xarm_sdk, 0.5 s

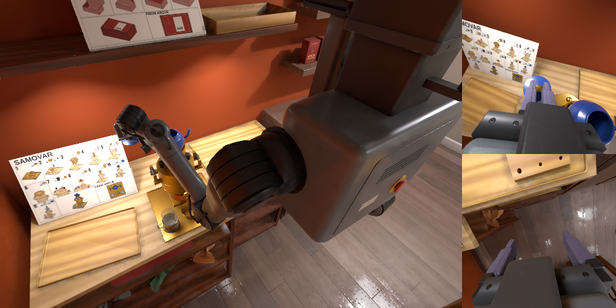R 367 -270 947, 16 -1 -99, -7 -100 0, 94. L 605 365 1181, 69 5 -72, 6 -100 -1, 15. Base. Camera -185 415 1732, 63 -40 -67, -51 -86 3
right.set_servo_cartesian([367.1, -269.9, 947.2, -179.8, -9.1, -3.8])
right.set_gripper_position(850)
left.set_servo_cartesian([605.3, 365.4, 1181.4, -179.1, -43.9, 3.0])
left.set_gripper_position(132)
base.move(0.0, 0.0, 0.0)

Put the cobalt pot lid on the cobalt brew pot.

right.set_servo_cartesian([366.9, -270.1, 947.2, -179.9, -9.1, -3.8])
left.set_servo_cartesian([591.2, 275.3, 1245.5, -179.4, -46.7, -0.5])
left.set_gripper_position(80)
